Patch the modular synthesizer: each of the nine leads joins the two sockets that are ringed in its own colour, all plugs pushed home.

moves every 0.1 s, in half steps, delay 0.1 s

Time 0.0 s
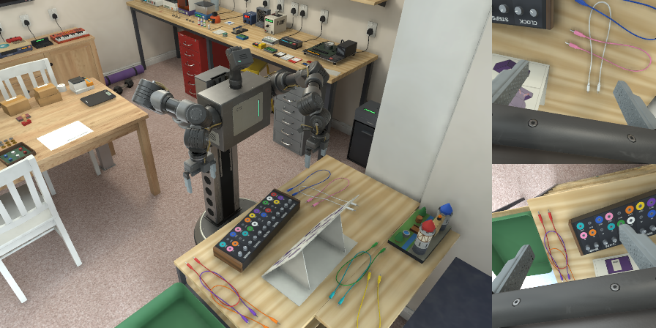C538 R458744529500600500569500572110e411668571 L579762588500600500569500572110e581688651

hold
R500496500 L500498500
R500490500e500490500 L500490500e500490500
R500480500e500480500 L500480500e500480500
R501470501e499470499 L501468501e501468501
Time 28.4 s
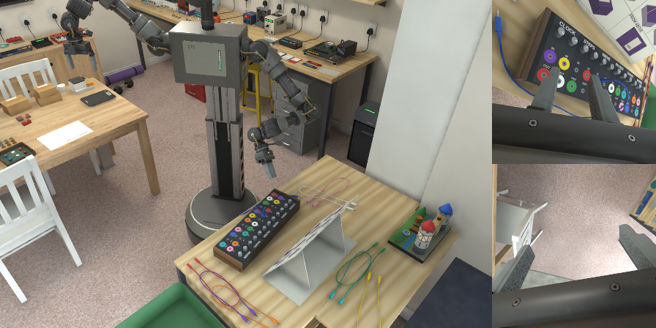C538 R313684667500600500597500476110e325609729 L537791593534569437446459426037e583736658

L575544536526530461500
L561544530523524469500e506438432
L539540520517514480500
L530536513511508486500
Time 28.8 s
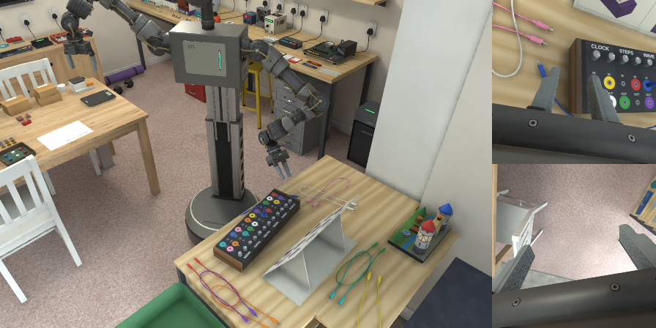C538 R313684667500600500597500476110e325609729 L551799600540570441425488435037e585723646

L527536513509508489500
L527536513507508490500
L523546511507504493500e475470452
L514558511507502496500e465492459
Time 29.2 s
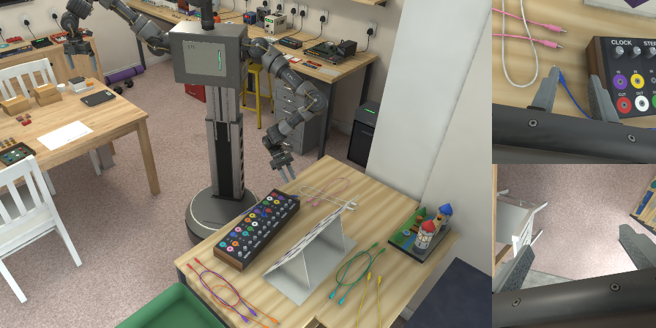C538 R313684667500600500597500477110e325609729 L557806603542570443421498439037e581714634

L510552504e465498464
L504538501
L501520501500500500500
hold
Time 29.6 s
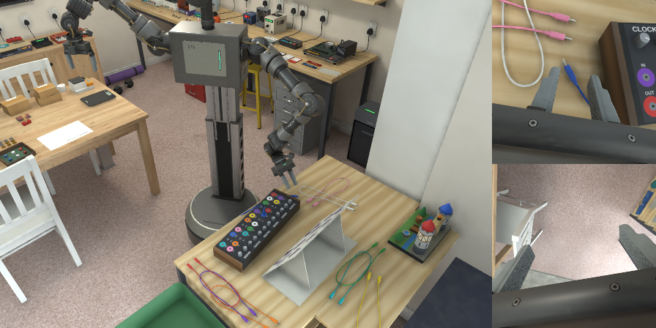C538 R313684666500600500597500477110e325609729 L558816603543571444421500439037e575715629

hold
hold
hold
L504508496
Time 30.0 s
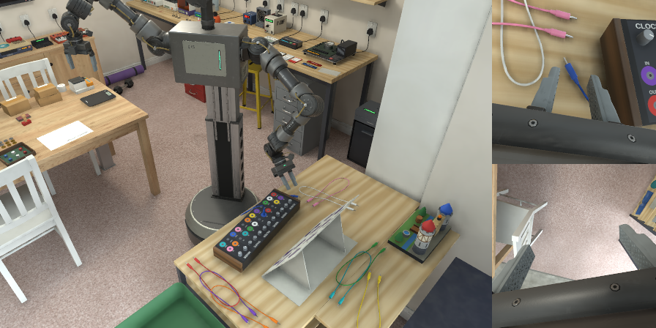C538 R313684667500600500597500477110e325609729 L558816604543571444421500439037e575714628

L507518487
L511526480500502500500
L511530477
L511530480e487510496
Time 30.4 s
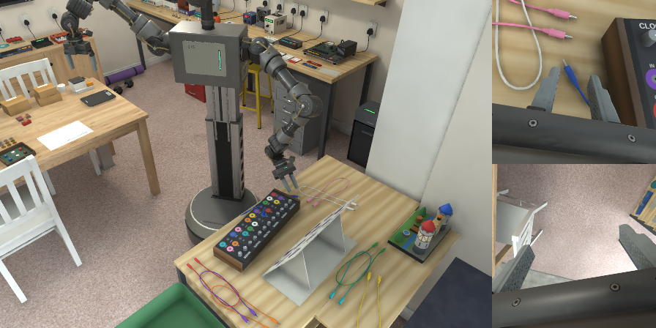C538 R313684667500600500597500476110e325609729 L561821600543571443420500440037e571714625

L506528489e496516504
L504524499e497516506
L500518500500500500463e496512504
L500510500e499508504
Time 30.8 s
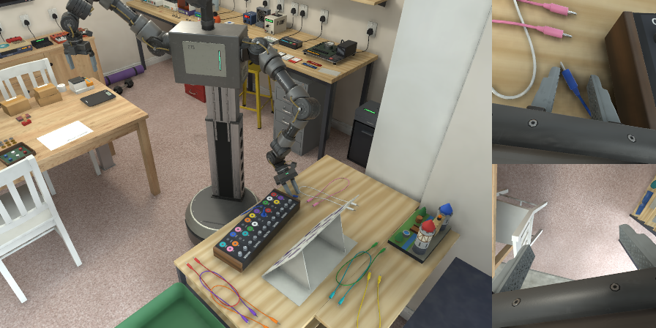C538 R313684667500600500597500477110e326609729 L561826599543571444420500440037e570718626

hold
hold
hold
hold
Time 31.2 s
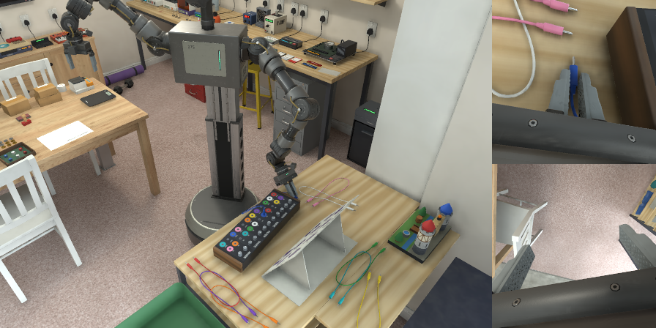C538 R313684667500600500597500477110e326609729 L561827599543570443420500440010e570718626

hold
hold
hold
hold
L500486500
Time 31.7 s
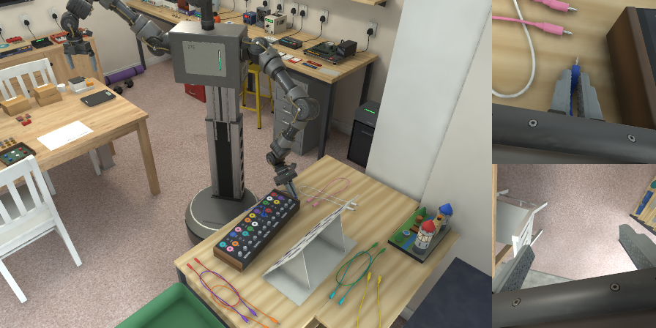C538 R313684667500600500597500476110e326609729 L561827599543571443420500440010e570718626

L501466499
L500440494499500501500
L494420489497498503500
L489400472490488510500
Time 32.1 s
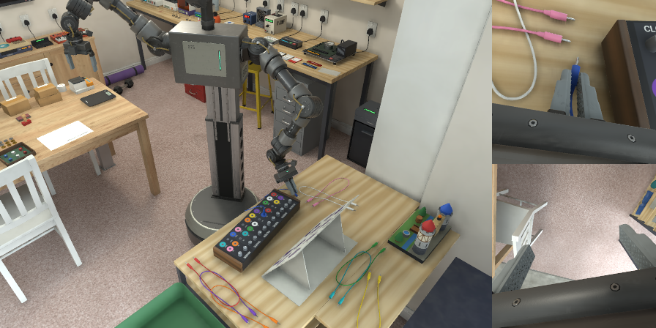C538 R313684666500600500597500477110e326609729 L561818598542571443420499440010e577711628

L482390450483480520500
L475394426473470530500
L467412409467464538500e507496507
L457436394464460541500e483506486
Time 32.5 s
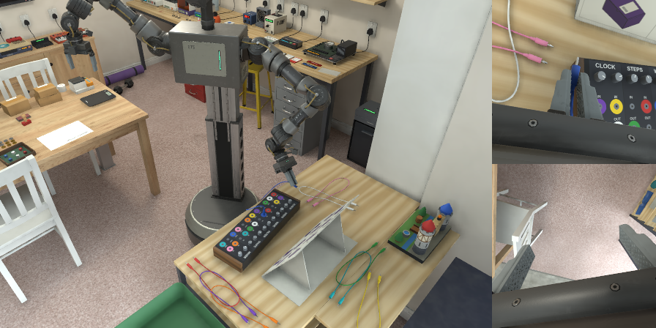C538 R313684667500600500597500476110e326609729 L557796586540569440433477429010e584708634

L451456388466460542500e469508474
L447476386467460544500
L450488387469460545500
L457494385469460548500
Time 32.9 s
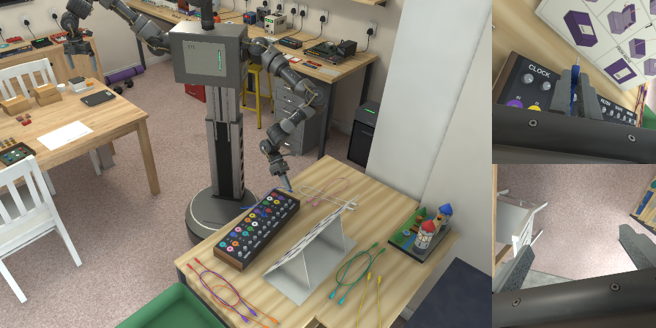C538 R313684667500600500597500476110e325609729 L547789563538566435468444424010e577711628

L468496385470460546500
L475498387471460548500
L481500392473460549500e446516471
L484500395474460548500
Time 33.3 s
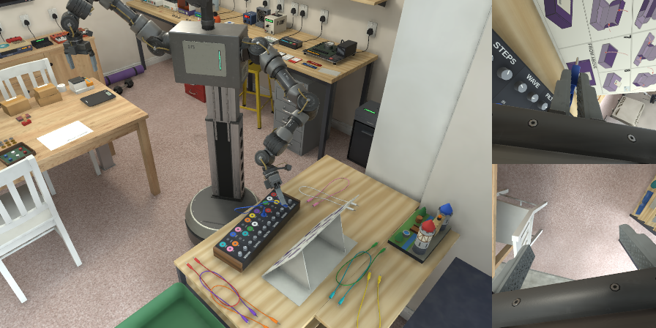C538 R313684667500600500597500477110e325609729 L541788539535565433513426434010e566715622

L487498398474460548500
L485500402476460549500
L484498407476458549500
L469498421477458548500
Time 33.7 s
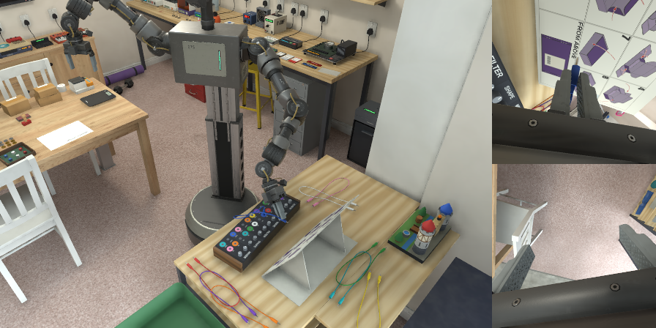C538 R313684667500600500597500477110e325609729 L538788518532565431555428458010e550719616

L451500439478458549500
L429502480480458548500
L414502518481458549500
L408504543483458548500e491540523
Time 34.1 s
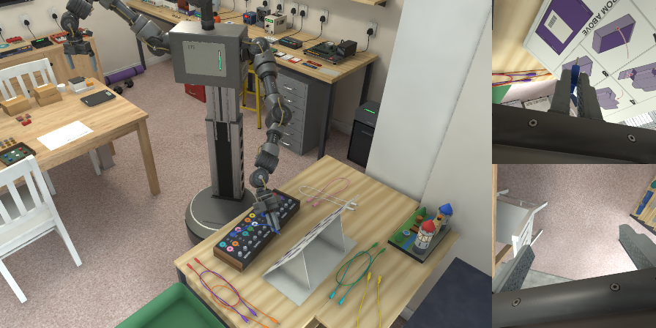C538 R313684666500600500597500477110e325609729 L526788509531566432586450489010e536724614

L409506550484456549500
L405512552486456551500
L401518553487458549500
L401526547490466538500
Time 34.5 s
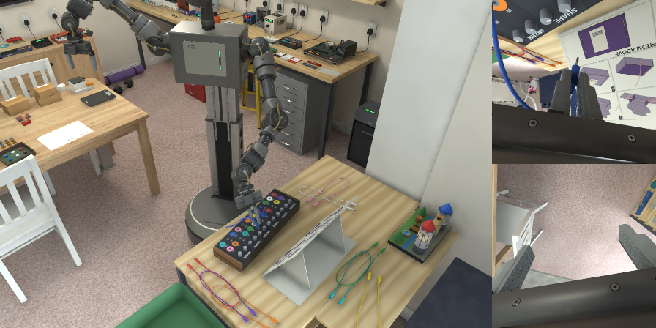C538 R313684667500600500597500477110e326609729 L504790521527570433596488526010e531734620

L404534542493474527500
L423540528497486514500
L446544517499494507500
L470540507
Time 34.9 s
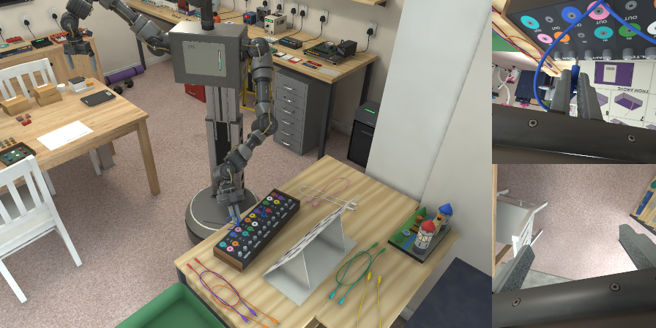C538 R313684667500600500597500476110e326609729 L489797527526571435592502538010e519739623

L487534504
L499520501
L500506500
hold
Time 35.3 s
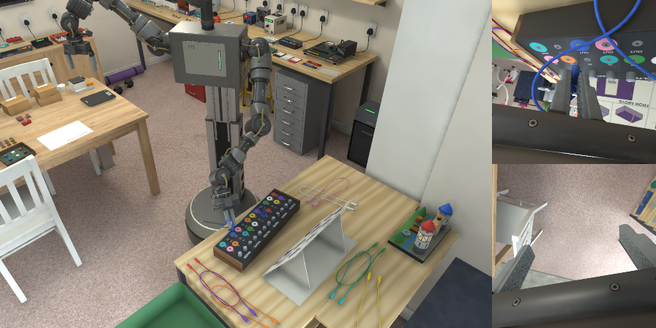C538 R313684667500600500597500477110e326609729 L486803528526571434592502539010e515739624

hold
hold
L501508501
L501516501497500500500
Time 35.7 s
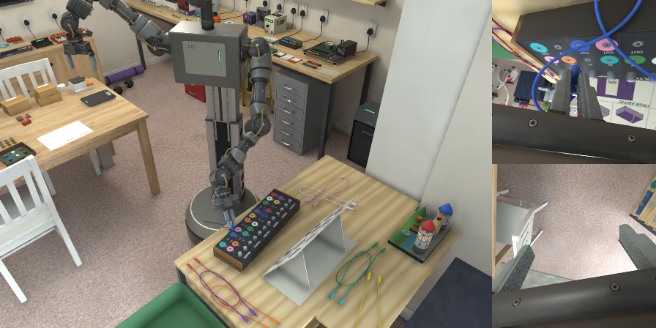C538 R313684667500600500597500477110e326609729 L486804527526571434592502538010e515739624

L499518501
L499512501
L499510501
L500510500
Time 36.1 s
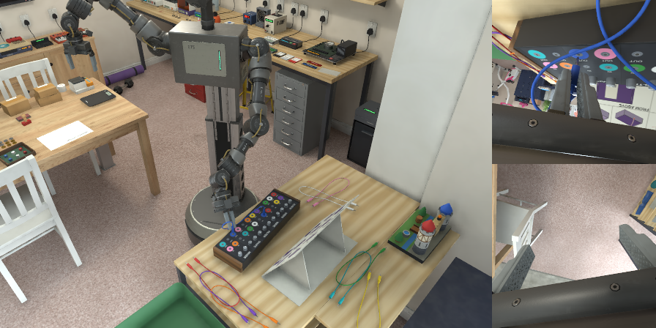C538 R313684667500600500597500477110e326609729 L486807528526570433592503538010e513739624

L500510500
L501508499
hold
L500504500
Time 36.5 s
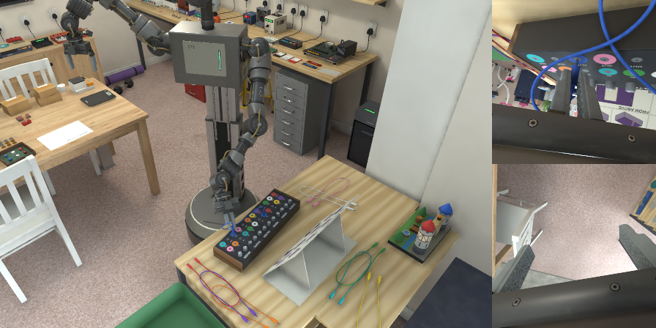C538 R313684667500600500597500477110e326609729 L486808528526570433592503538010e511739624

hold
L500504500501500501500
hold
hold
L500512500
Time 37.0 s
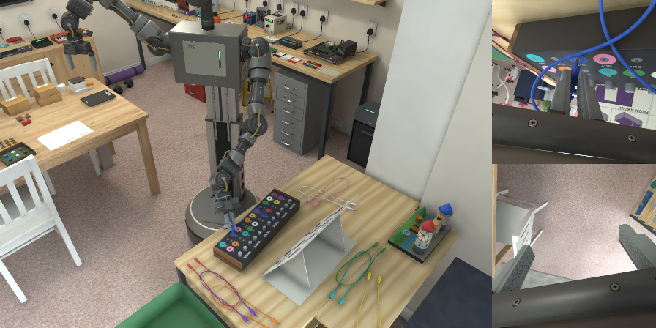C538 R313684667500600500597500477110e325609729 L486808528525570433592503539010e511739624

L500518500
L499524501
L499524501
L500528500
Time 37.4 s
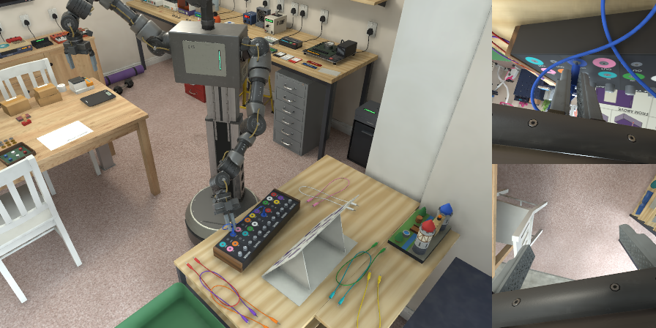C538 R313684667500600500597500477110e325609729 L486809528526569432592503539010e508739624

L500530500
L500526500
hold
L500510500
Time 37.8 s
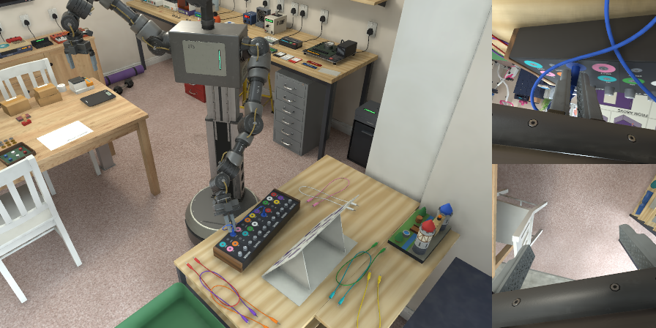C538 R313684668500600500597500477110e325609729 L486811527526569432592503539010e506739624

L501500501
L500498500
hold
hold
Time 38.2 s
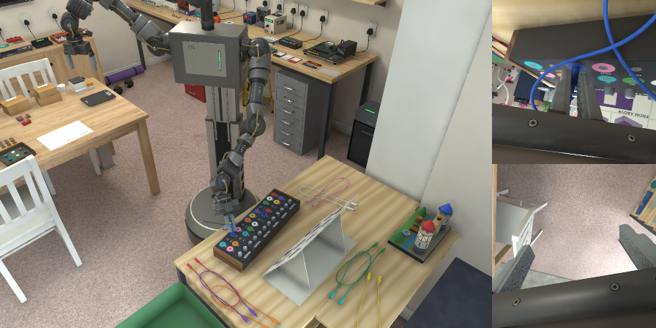C538 R313684666500600500597500477110e326609729 L486811528526570434592503539010e509739624

hold
hold
L499498501500500500515
hold
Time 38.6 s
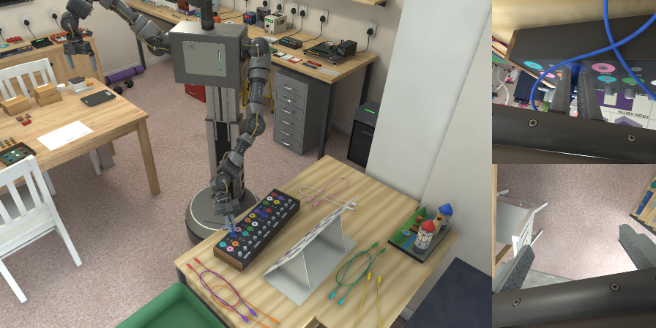C538 R313684666500600500597500476110e326609729 L486811528526570434592503539010e509739624

hold
hold
hold
hold
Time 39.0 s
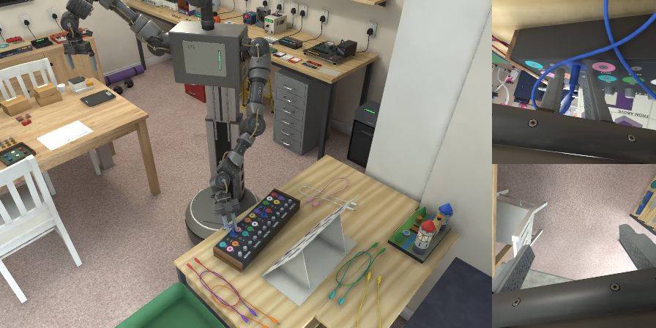C538 R313684667500600500597500476110e326609729 L486810528525570434592503538025e509739624

hold
hold
L497490508e521502499
L493478521e540508503
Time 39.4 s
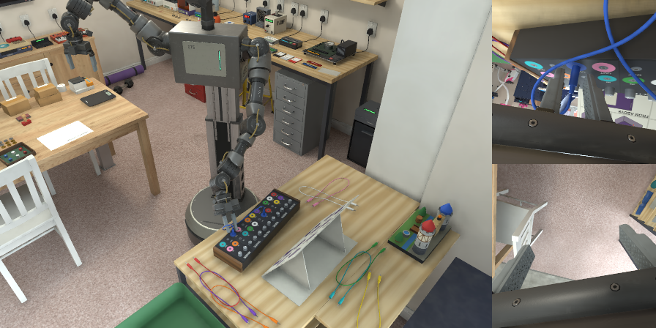C538 R313684667500600500597500477110e326609729 L486810528525570434592503538025e510739624

L490466532
L486456542
L484450547
L483448548
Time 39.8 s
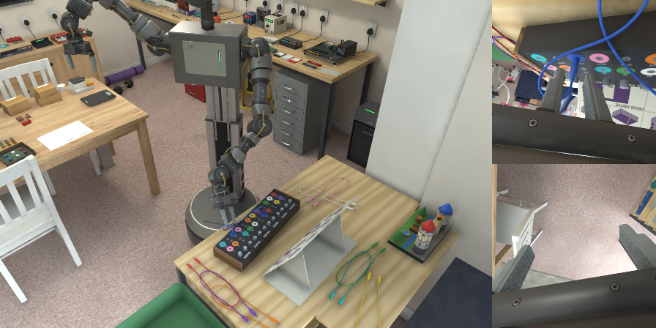C538 R313684667500600500597500476110e325609729 L483803535525570434592503538025e521742627

L484446538
L488446528
L494454514
L499468504
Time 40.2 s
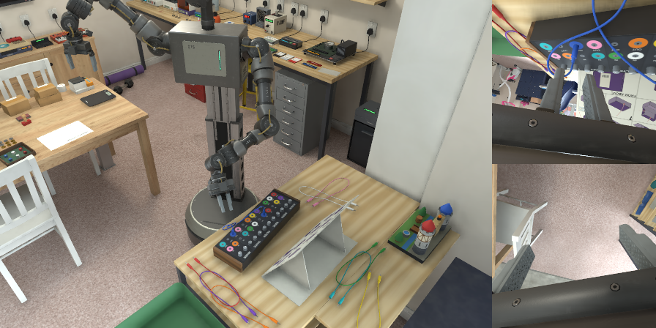C538 R313684667500600500597500476110e325609729 L480790543525570433592503538025e527743627

L500484500
hold
hold
hold
B507500500
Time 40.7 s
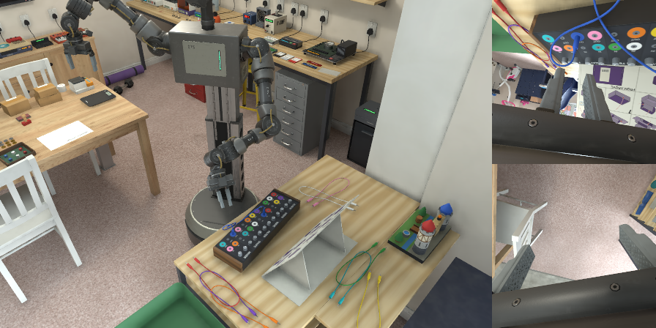C538 R313684667500600500597500477110e325609729 L480788543525570434592503538025e527742627

B518500500
B531500501
L499506490 B542500503
B551501504
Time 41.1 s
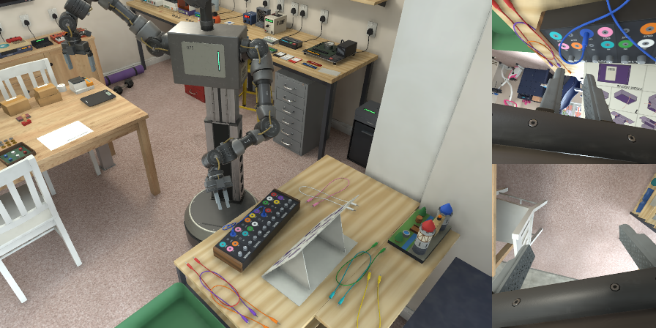C538 R310684657500600499597500476110e322609718 L476788532525570433593503538025e524742615

B558501503
B562501501
B563500499
B561500499
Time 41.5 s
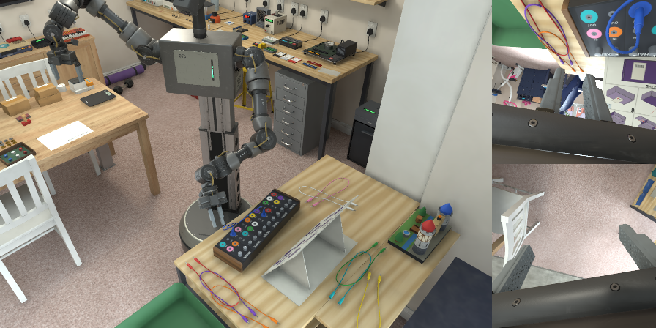C538 R305684632500600500597500476110e316609692 L472788508525570434592503538025e518742589

B557500500
B550500500
B539500500
B528500500
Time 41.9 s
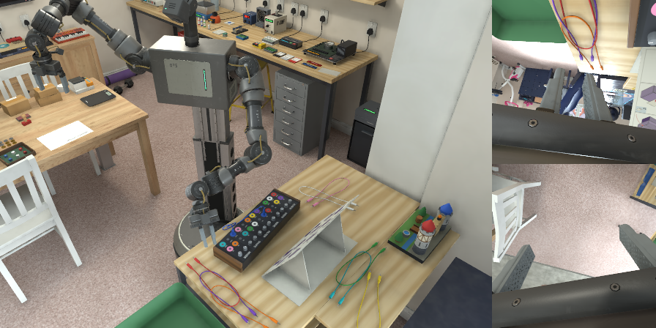C538 R298685609500600500597500476110e311609670 L465789485525571434592503538025e512742568

B516500500
B505500501
B500500505
B499500513
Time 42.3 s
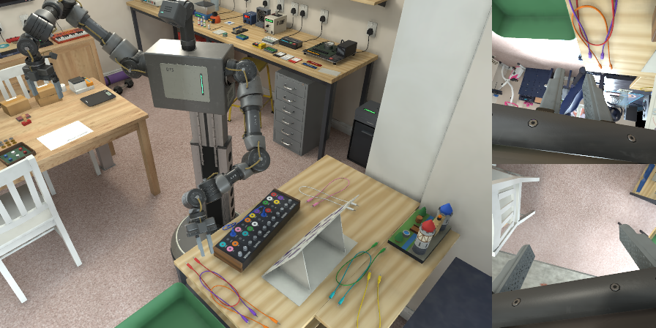C538 R298684603500600500597500477110e310609665 L465789480526570434592503539025e512742565

B500500522
L503504494 B500500531
R503500492 L504504496 B500500538
B500500546
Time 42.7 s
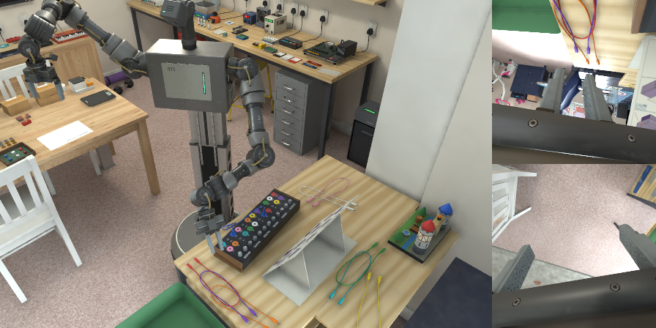C538 R304684590500600500599500486110e310609653 L483788483532570436588503547025e521742571

R504498501 B500500553
L503498503 B500500558
B500500564
B500500570
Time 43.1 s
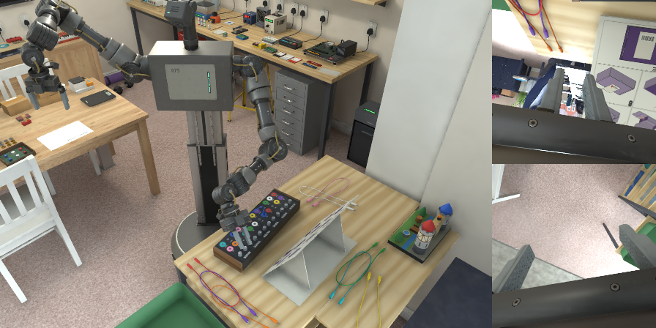C538 R317684570500600500600500501110e315609629 L510788491541570442580503560025e537742587

L503502500 B500500573
B500500578
R503498500 B500500580
B500500581
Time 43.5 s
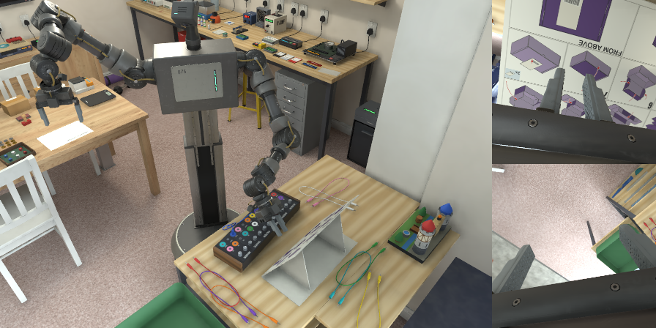C538 R342684543500600500597500524110e326609601 L547788511553570453564503577025e552742610

B501500583
B501500581
B500500581
B500500579
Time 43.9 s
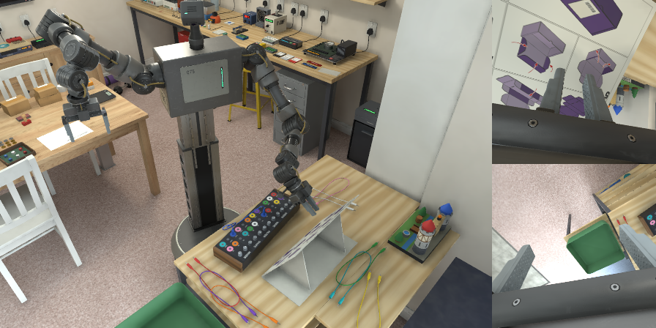C538 R375684521500600500588500547110e346609573 L582788541563570467544503590025e562742639

B500500578
B500500573
B500500570
R499500501 B500500564
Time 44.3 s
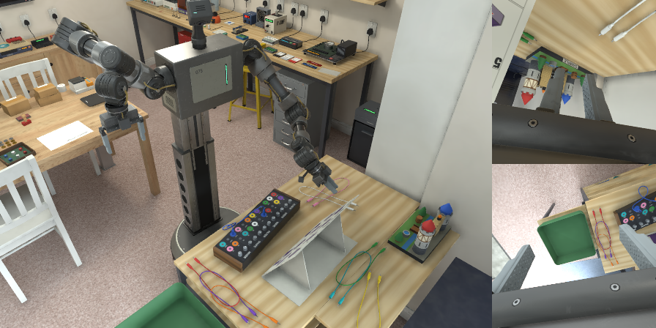C538 R410684510500600500575500566110e369609553 L607788576569570483521503598025e565742666

B500500558
L499498499 B500500551
R496500501 L499498499 B501500545
B501500539
